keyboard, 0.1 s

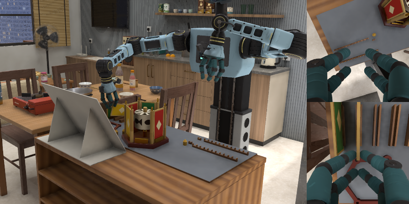R -221 488 1773, 12 98 14, 73 1 -68, 4, tips 19 -9 131, 19 11 132, -19 8 131, -19 -7 131. L 235 257 1388, -16 98 -8, -45 0 89, 24, tips 19 20 131, 19 -20 131, -19 -20 131, -19 20 131. Base. Camera 590, 0 25 97, 100 -2 0

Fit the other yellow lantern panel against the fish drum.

R> r9 k3 j3 x4 thumb 0 5 -2 index 0 -7 -4 middle 0 -7 -4 ring 0 7 -4 L> x1
